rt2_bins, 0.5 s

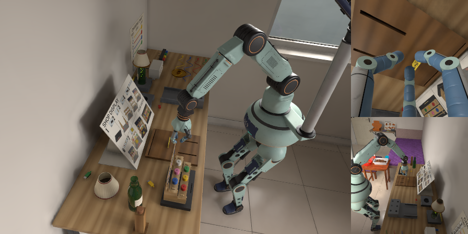R 524 85 98, 7 -2 -100, 92 -39 7, 21, tips 0 -19 147, 16 9 147, -16 9 147. Base. Camera 793 870 971, -22 -72 -66, -97 22 9

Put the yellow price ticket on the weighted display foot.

0 154 93 111 138 125 132 215 128 128 128 128 128 128 128 128 128 128 128 128
